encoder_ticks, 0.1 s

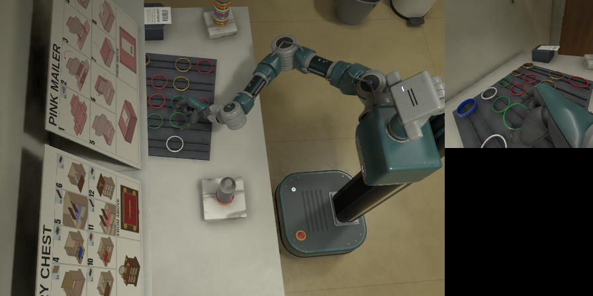R joints 56 45 -64 104 13 -88 139, 658 -217 64, 67 19 -72, 28 -96 0, 36, tips 15 11 125, 15 81 125, 6 43 68, -10 41 60, -21 41 54. Torso joints 622. Base. Camera 687 458 1514, -11 -36 -93, -99 10 8
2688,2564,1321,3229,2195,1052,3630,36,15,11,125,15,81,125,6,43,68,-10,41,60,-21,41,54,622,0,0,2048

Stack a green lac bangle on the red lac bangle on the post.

2720,2576,1339,3298,2243,1037,3584,22,15,16,125,15,77,125,6,43,68,-10,41,60,-21,41,54,622,0,0,2048
